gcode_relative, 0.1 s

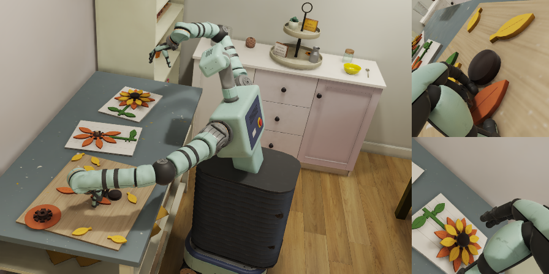R 516 -111 300, 0 0 -100, 100 0 0, 81, tips 13 -10 103, 18 89 104, 3 90 105. L 436 571 7, 0 -2 -100, 5 100 -2, 25, tips 13 -13 90, 13 -65 92, 5 -37 62. Base. Camera -250 1630 1173, 23 -80 -56, -94 -34 10

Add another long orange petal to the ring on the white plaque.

T2 G91 G1 X-0.4 Y0.2 Z-1.2
